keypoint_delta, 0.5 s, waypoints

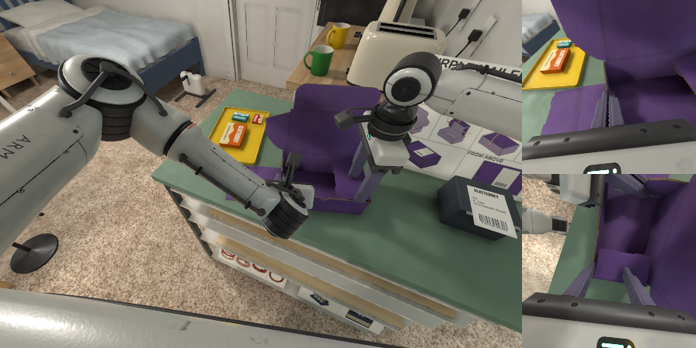R 234 415 292, 5 100 -3, 9 2 100, 65. L 58 478 360, 7 63 77, 100 0 -9, 2. Base. Head 8 52. Camera 498, 0 79 62, 100 0 0

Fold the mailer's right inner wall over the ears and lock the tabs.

R511503482506508521503489530 L497502506498505496507505495 B500500500
